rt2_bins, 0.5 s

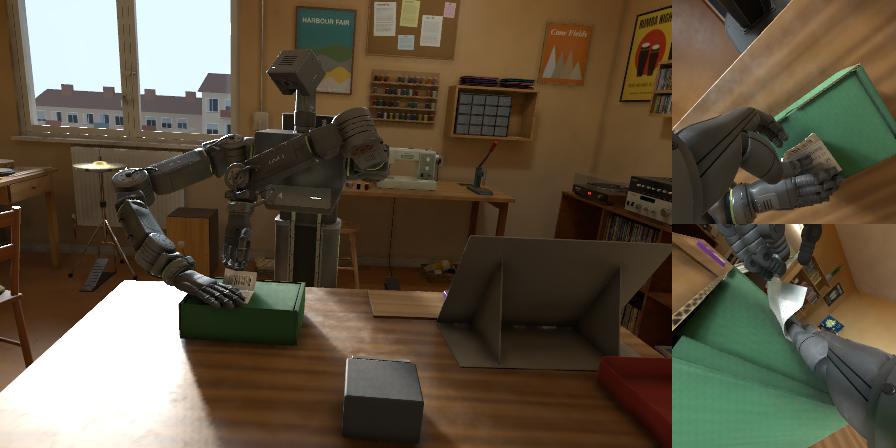R 548 -95 32, 16 40 -90, 32 84 43, 27, tips 49 86 62, 23 121 80, 4 130 85, -16 120 83, -34 104 71. L 467 -64 133, 82 14 -55, 54 14 83, 30, tips 13 -22 104, 17 -64 102, 3 -63 105, -11 -57 102, -23 -58 92. Base. Camera 1441 236 494, -96 -8 -25, -10 99 6

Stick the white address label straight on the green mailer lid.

0 128 128 128 128 128 128 182 127 128 128 128 128 128 127 128 128 128 129 127 128 128 128 113 126 138 128 128 128 179 128 128 128 128 133 130 128 132 129 128 128 128 128 127 128 128 128 128
